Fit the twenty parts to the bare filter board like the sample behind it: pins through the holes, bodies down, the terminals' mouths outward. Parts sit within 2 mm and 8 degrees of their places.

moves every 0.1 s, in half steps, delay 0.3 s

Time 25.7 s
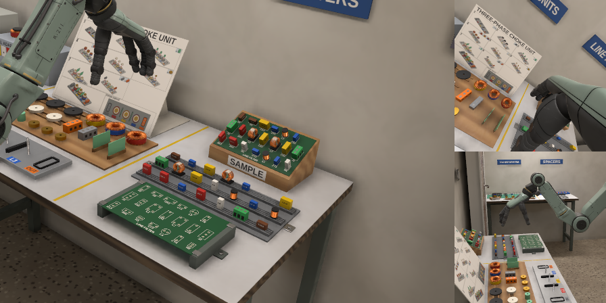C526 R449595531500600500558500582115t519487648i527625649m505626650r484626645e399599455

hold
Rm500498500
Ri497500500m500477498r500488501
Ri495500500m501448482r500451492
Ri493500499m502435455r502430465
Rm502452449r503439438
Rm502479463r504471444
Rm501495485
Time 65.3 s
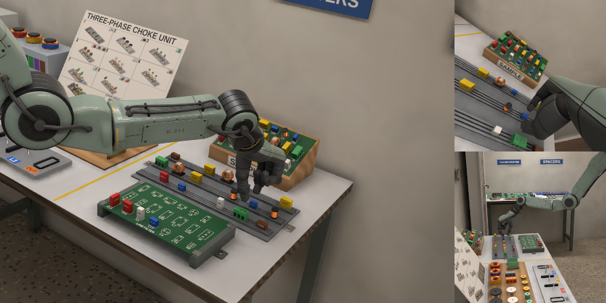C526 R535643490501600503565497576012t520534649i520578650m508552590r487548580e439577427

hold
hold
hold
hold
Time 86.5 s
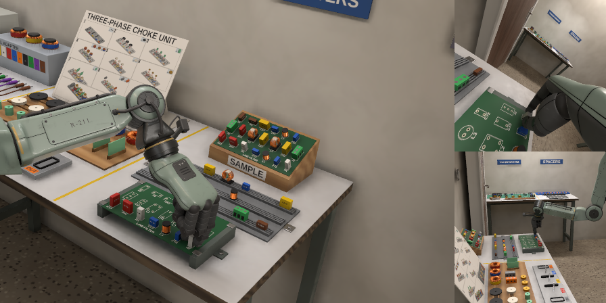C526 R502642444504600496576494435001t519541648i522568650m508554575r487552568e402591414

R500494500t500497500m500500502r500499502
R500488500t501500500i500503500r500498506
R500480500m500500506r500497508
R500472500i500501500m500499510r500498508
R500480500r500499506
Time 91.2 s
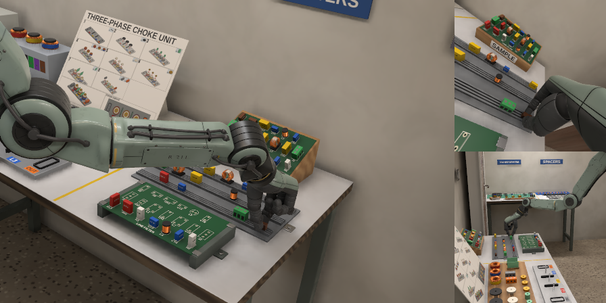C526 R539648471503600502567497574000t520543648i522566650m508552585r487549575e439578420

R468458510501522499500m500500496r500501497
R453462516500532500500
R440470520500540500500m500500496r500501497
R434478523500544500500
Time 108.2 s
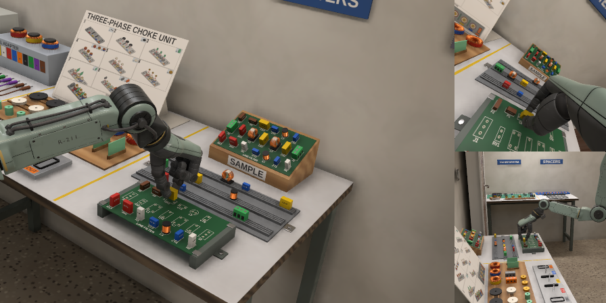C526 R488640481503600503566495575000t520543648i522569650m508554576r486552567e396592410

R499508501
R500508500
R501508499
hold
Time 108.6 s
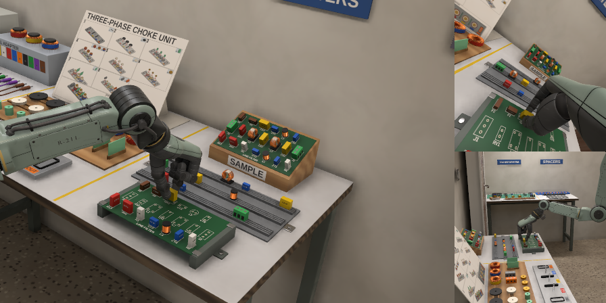C526 R488642482504600503565495576000t520543648i522569650m508554576r486552567e396592410

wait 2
R500502500t501509497i501491497
Rt501500500i500499500
Rt500499500i500501500
hold
Rt500499500i500501500
R500500500
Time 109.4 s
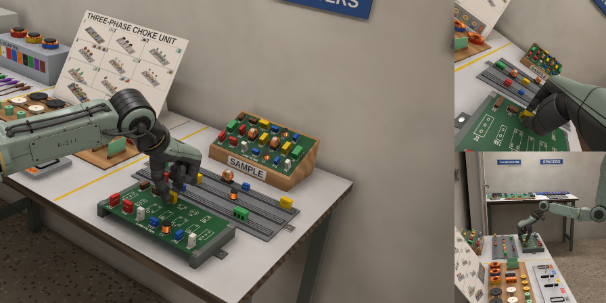C526 R488643481504600503565495576002t520541649i521570650m508554576r486552567e396592410

Rt500495500i499505500m500500501r500500501
R500498500t500493500i499507500m500500502r500498505
R500494500t500495500m500499508r501496508
R500488503t500498500i500503500m500499506r501497508
R501476507m500497506r500499506
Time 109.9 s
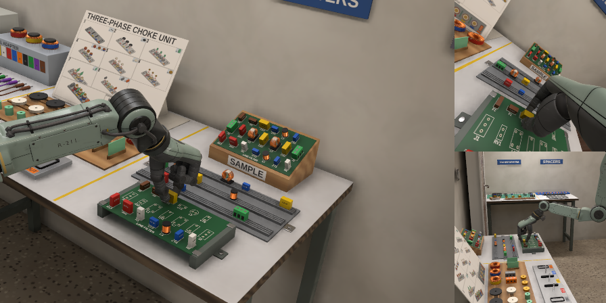C526 R488643481504600503565495576009t520537649i521574650m508554577r486552568e396592410

R505466517m500498505r500500505
R511474542
R518488565500500503500
R519508572m500501502
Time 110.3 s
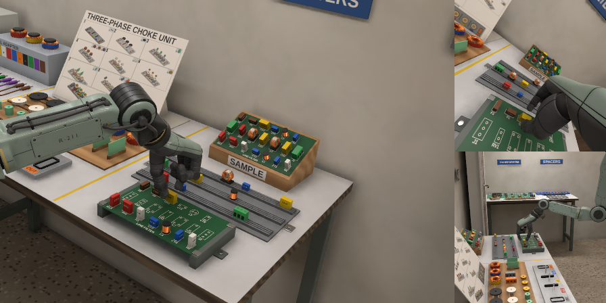C526 R488638483504600503565495576011t519534649i521578650m508551585r486549578e398592411

R517526563
R511532544
R506528524m499501502
R501522510
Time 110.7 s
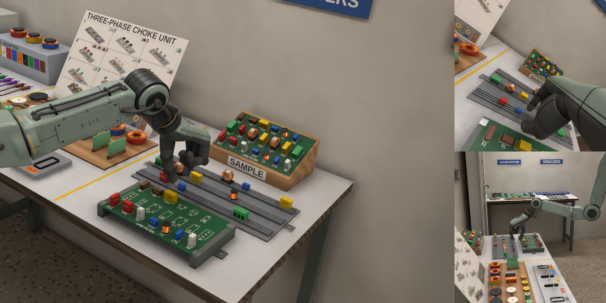C526 R492639498502600502565497576011t519535649i521578650m508551588r487549579e406590419

R501514504
hold
hold
hold
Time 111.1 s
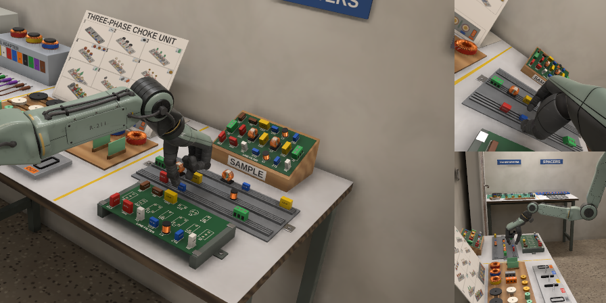C526 R493644501503600503565496576011t519535649i521578650m508552590r487549579e408589421

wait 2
R500510500t500504500i500496500
R500520500500498500500t500505500i500494500
R500520500t500505500
R500512500t500505500i501494500
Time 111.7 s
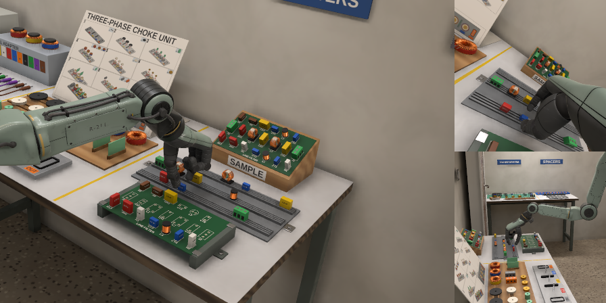C526 R493644501503600503565496576011t520535649i521578650m508552590r487549579e408589420

Rt500504500i501494500
Rt500504500i501494500
R500500500t500504500i501494500
Rt500503499i500496499
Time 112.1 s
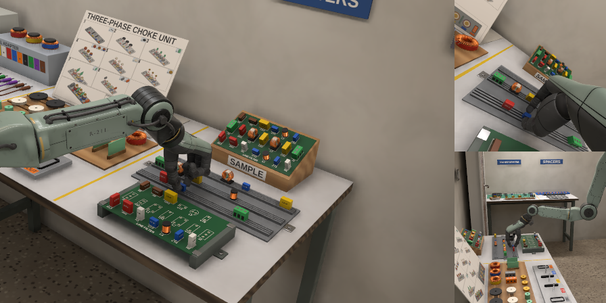C526 R493648501503600503565496576002t520541649i522571651m508552590r487549579e408589420

Rt500509497i501490496m500500497r500500498
Rt501516494i502484493m501500496r500500496
Rt502518494i503483493
R500498500t502518494i503482493m500500496r500500496
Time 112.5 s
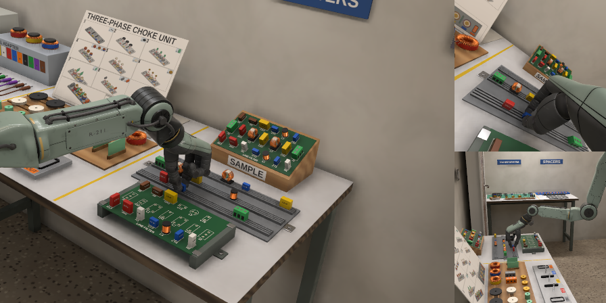C526 R493648501503600503565496576000t520542649i522567651m508552590r487549579e408589420

R500492500m500500496r500500497
R500484497m500500496r500500497
R502470485m500500496r500501497
R503458468
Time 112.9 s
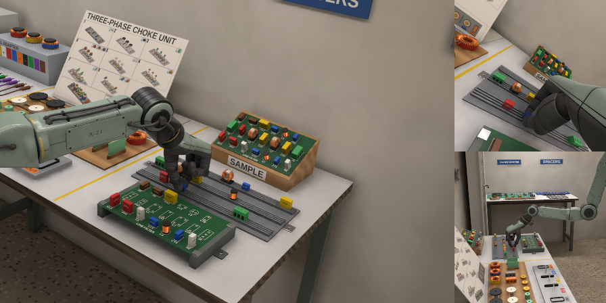C526 R493647501503600503565496576000t519544648i522566650m508552584r487549574e408589420

R504454442500502500500m500500496r500501497
R505460420501504499500
R505478417m500501497r500501497
R506498424500502500500
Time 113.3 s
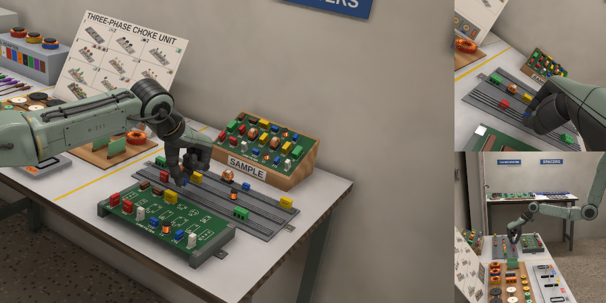C526 R494640496503600503565496576000t519544648i522566650m508552580r487550571e406590417

R505518446500502500500
R503528473
R501526489
R500516497
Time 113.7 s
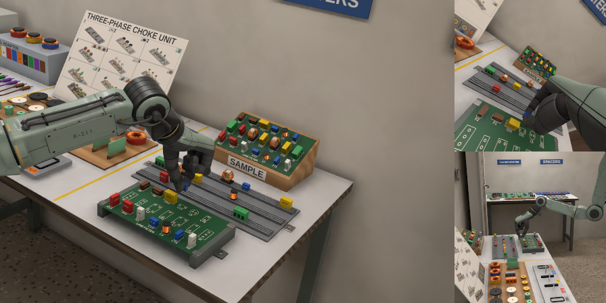C526 R495637479504600504566494575000t519544648i522566650m508553577r487551568e400592411

hold
hold
hold
hold
